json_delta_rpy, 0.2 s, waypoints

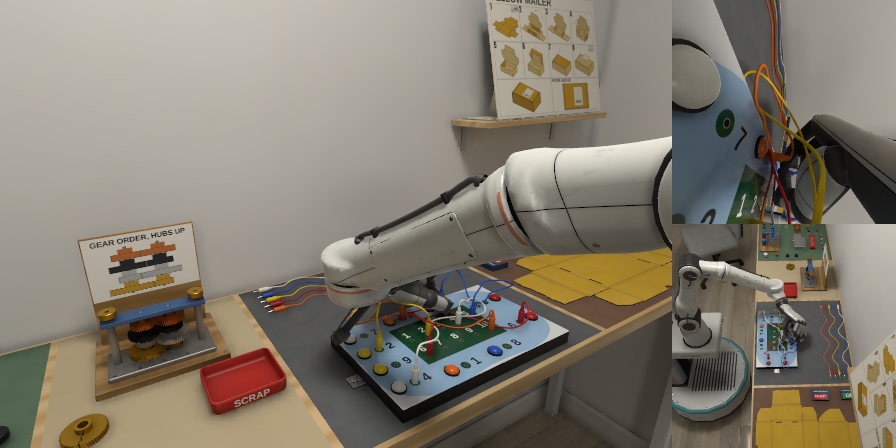R 601 -183 39, -21 -80 -57, 94 -33 13, 0, tips 22 55 154, 27 78 158, 10 64 89, -14 61 80, -31 59 73. Base. Camera 90 313 419, 84 -44 -31, -48 -88 -3

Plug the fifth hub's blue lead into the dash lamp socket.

{"arm": {"position": {"x": -0.6, "y": 0.3, "z": -2.4}, "rotation": {"roll": 0.1, "pitch": 0.3, "yaw": 0.0}, "thumb": {"thumb_x": 4.4, "thumb_y": 18.3, "thumb_z": -9.9}, "index": {"index_x": 3.1, "index_y": -19.6, "index_z": -12.6}, "middle": {"middle_x": 0.0, "middle_y": 0.0, "middle_z": 0.9}, "ring": {"ring_x": -0.2, "ring_y": 0.3, "ring_z": -0.6}, "little": {"little_x": 0.6, "little_y": 0.0, "little_z": 0.1}}, "base": {"forward": -0.1, "left": 0.1, "turn_left": 0.0}}
